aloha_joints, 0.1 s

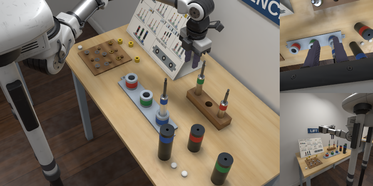R joints -32 98 82 104 79 96 107, 695 -174 269, -1 -1 -100, 1 -100 1, 30. Torso joints 663. Base. Camera 67 -784 1074, 37 55 -75, 83 -55 0
[-0.559, 1.716, 1.431, 1.813, 1.383, 1.669, 1.861, 0.27, 0.663, 0.000, 0.000, 0.000]

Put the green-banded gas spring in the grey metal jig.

[-0.512, 1.702, 1.468, 1.650, 1.431, 1.658, 1.985, 0.27, 0.663, 0.000, 0.000, 0.000]
